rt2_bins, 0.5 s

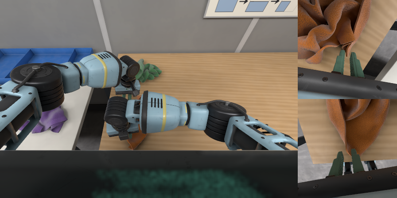R 332 95 865, 4 0 -100, 17 -99 1, 20. L 522 115 859, -12 15 -98, -24 95 18, 14. Base. Head 0 52. Camera 90 0 1433, 62 0 -79, 0 -100 0

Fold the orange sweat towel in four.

0 126 129 119 120 130 135 215 126 124 119 147 119 132 222 128 128 128 128 128
